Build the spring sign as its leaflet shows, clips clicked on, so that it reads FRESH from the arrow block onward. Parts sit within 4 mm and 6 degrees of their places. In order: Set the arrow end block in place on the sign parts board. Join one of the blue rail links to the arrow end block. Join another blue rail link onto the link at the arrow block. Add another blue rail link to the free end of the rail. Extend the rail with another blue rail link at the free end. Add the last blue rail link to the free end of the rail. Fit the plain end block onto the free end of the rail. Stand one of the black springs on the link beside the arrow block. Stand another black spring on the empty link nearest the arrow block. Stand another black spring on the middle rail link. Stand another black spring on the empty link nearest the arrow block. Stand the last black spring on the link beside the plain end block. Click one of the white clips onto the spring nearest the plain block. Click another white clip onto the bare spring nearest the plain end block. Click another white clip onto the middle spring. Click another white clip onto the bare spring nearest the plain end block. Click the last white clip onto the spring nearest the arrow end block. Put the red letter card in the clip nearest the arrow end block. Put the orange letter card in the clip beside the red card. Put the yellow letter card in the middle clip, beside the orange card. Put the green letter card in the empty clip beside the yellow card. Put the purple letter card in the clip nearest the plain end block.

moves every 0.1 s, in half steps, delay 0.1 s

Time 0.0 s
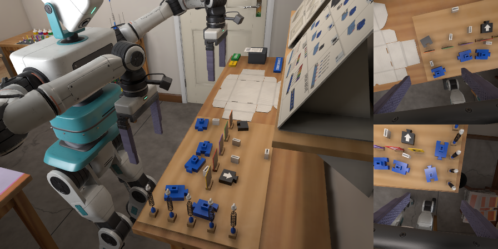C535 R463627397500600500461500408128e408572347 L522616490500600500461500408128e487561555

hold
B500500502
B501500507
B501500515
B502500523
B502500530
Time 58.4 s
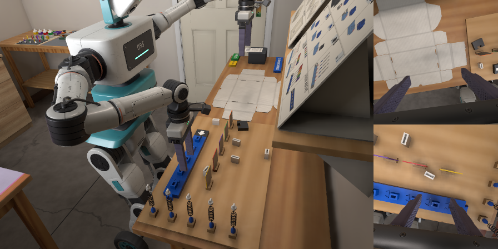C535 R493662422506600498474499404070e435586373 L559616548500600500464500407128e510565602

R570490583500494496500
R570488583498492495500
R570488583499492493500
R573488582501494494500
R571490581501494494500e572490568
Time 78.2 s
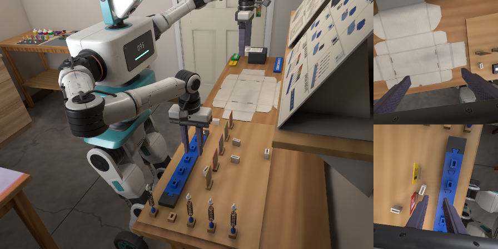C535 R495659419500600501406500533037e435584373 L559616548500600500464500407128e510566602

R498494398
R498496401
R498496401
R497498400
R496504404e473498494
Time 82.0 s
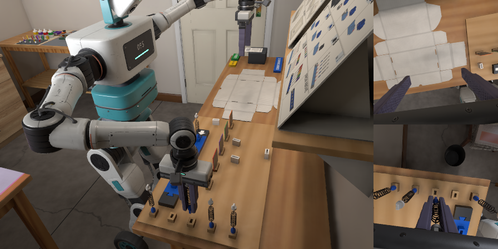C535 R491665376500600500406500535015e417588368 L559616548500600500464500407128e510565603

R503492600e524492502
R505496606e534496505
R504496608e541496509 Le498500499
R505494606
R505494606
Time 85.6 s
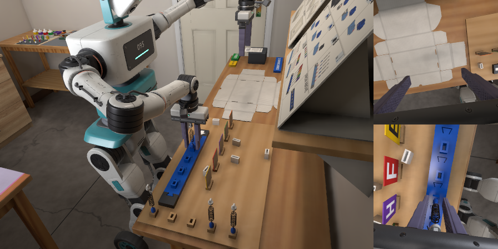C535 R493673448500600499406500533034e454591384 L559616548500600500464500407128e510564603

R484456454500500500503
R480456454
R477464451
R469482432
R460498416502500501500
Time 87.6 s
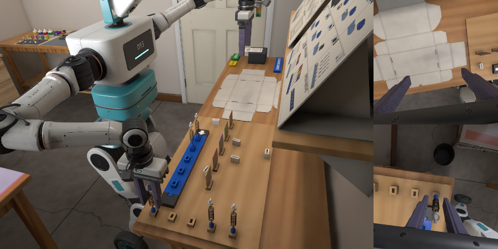C535 R462669380500600500406500533037e388588370 L559616548500600500464500407128e510565603

R500526500500504500500
R500532500
R500532500
R500522500
R502512501
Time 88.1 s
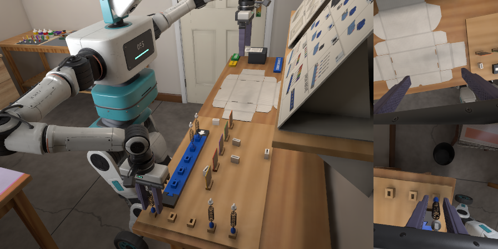C535 R462676380500600500406500535037e390589370 L559616548500600500464500407128e510565603

hold
hold
R498500499500500500463
hold
hold
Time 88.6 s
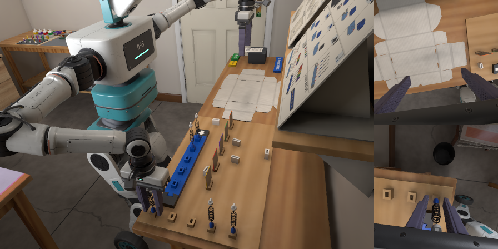C535 R462677380500600500406500535037e390589370 L559616548500600500464500407128e510565603

hold
hold
hold
hold
hold
R500484500
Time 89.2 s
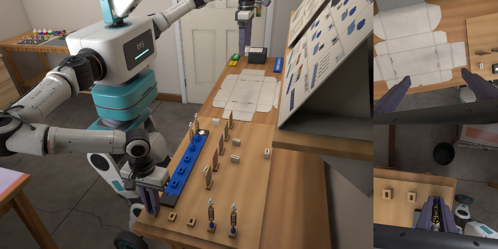C535 R462677380500600500406500535015e390589370 L559616548500600500464500407128e510565603

R500468500
R501456503
R502450508
R511458525
R523474545
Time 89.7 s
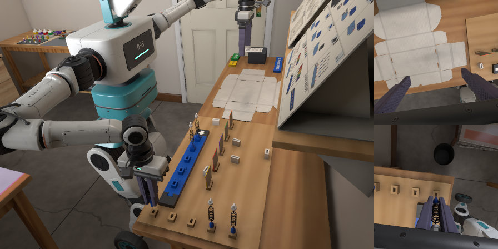C535 R463666382500600500406500535015e389588370 L559616548500600500464500407128e510565603

R534486567
R541492582e568492490 Le500502500
R542494588e576488492
R542494588
R542494590501498498500
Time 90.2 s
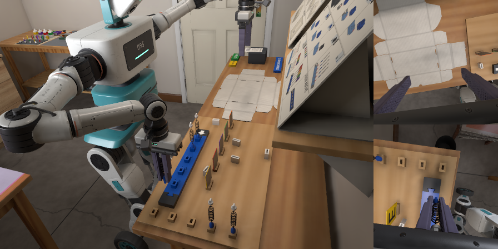C535 R473663404500600499406500535015e409586368 L559616548500600500464500407128e510565602

R542494588
R542494588
R543498586
R540508580e588500526
R533518569e578502532
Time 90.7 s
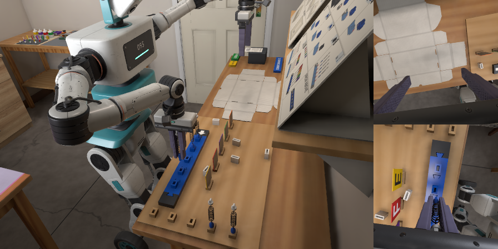C535 R485663428500600499406500534015e435586373 L559615548500600500464500407128e510565603

R521526544
R510528519
R503518506
hold
hold
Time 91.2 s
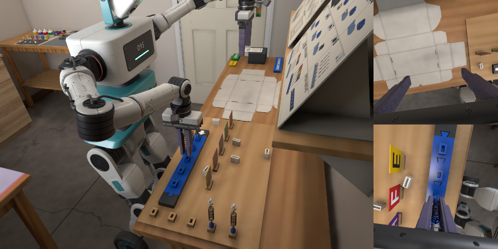C535 R488668435501600500406501534015e442588376 L559615548500600500464500407128e510565602

hold
R500502500499498502500
R500506500499496502500
R502510501
R502512501
R500516500
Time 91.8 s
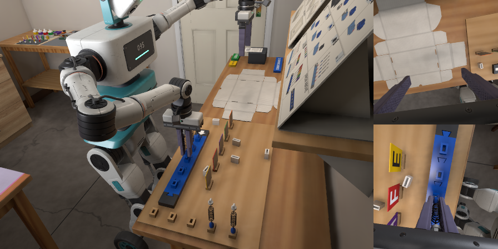C535 R488670435500600500405500532015e443589377 L559616548500600500464500407128e510565602

R500518500
R500514500
R500508500
R500504500
hold
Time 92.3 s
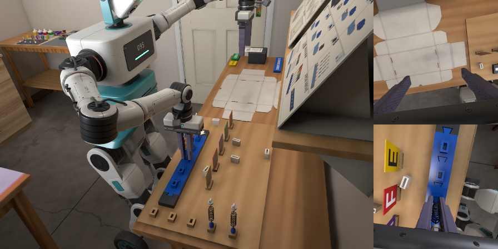C535 R488673435500600499405500532015e443591377 L559616548500600500464500407128e510565602

hold
R500502500502500501519
hold
R500502500500500500500
hold
hold
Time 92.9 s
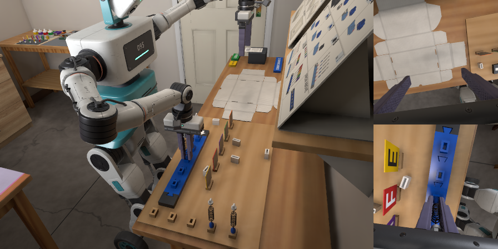C535 R488673435500600500405500532025e443591377 L559616548500600500464500407128e510565602

hold
hold
hold
hold
hold
hold
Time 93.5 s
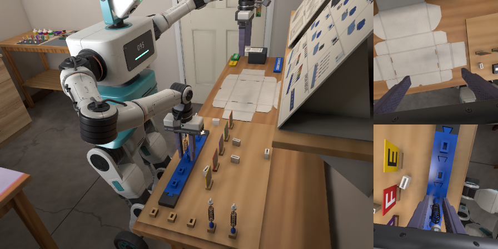C535 R488673435500600500405500532034e443591377 L559616548500600500464500407128e510565602

R495496484
R488488468
R484470459
R487456454500500500503
R499452453
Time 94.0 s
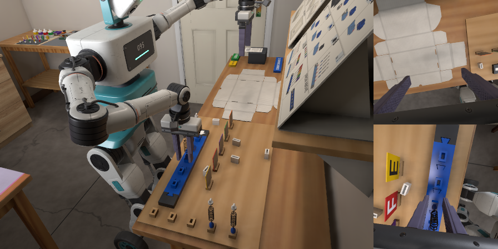C535 R486669428500600500405500532034e434588373 L559616548500600500464500407128e510565602

R511456451
R528468433
R541480415e484488496
R544488405e486488497
R544492405 Le500498500
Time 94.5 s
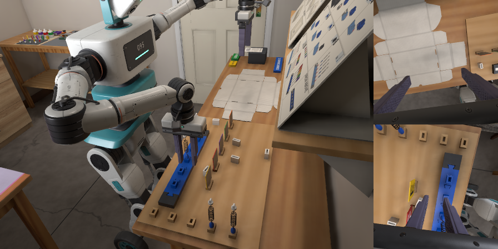C535 R492659409500600500405499532037e428584371 L559615548500600500464500407128e510565602

R546492406e506502501
R547492407e514506503
R545498408498502499500e518504505
R543500412
R531516428
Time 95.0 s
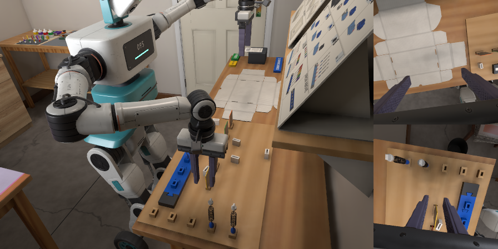C535 R505658383499600501406499533037e432585372 L559616548500600500464500407128e510565603

R519534446
R503546454
R490548453
R485534457
R487518465
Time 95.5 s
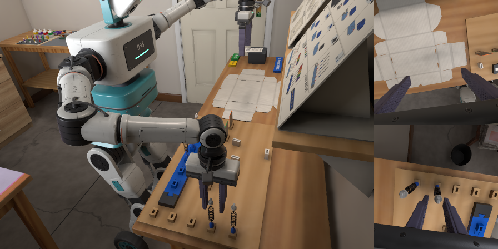C535 R507668368499600500406499533037e432589372 L559616548500600500464500407128e510565603

R493506480
hold
hold
hold
R500512500500502500500
